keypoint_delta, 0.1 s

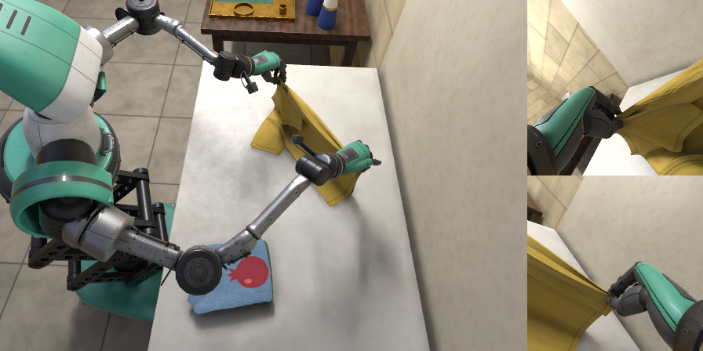R 273 805 553, 39 89 24, 75 -46 47, 1, tips 16 35 124, 21 52 126, 5 51 126, -12 46 122, -28 88 110. L 69 806 874, 40 89 24, -75 46 -48, 0, tips 16 -39 125, 24 -54 126, 5 -54 126, -12 -48 122, -28 -49 109. Camera 974, 2 85 53, 100 -2 0

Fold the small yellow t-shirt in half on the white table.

R493503496505497504499501499t502531485i497480490m500490495r500500500l500502499 L495502496503499502496503498t503468484i495520491m501510495r500500500l500499500
